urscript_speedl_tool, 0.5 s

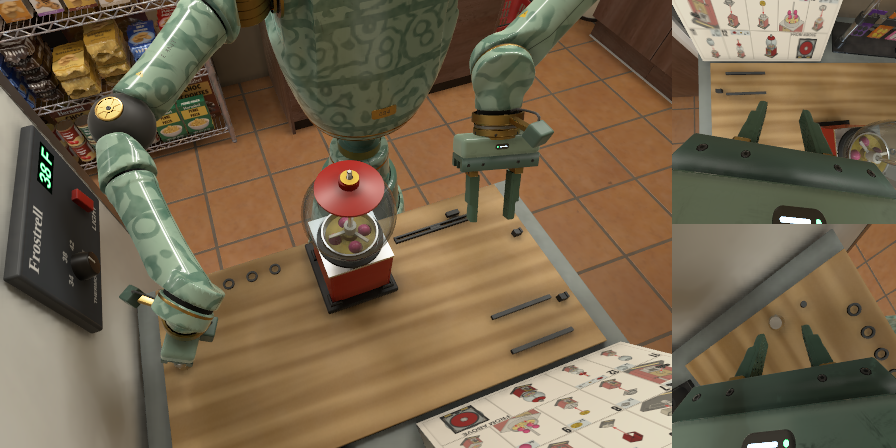R -291 699 220, -37 93 2, 5 0 100, 49. L 219 532 365, 4 82 -57, -100 0 -7, 46. Base. Camera 792, -3 84 55, 100 4 0

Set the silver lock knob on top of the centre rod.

speedl(in_tool([0.015, -0.022, 0.053, -0.09, 0.00, 0.22]), a=5) # right
rq_move(142) # right
speedl(in_tool([0.000, 0.000, 0.000, 0.00, 0.00, 0.00]), a=5) # left
rq_move(148) # left
set_base([0.000, 0.000, 0.000])
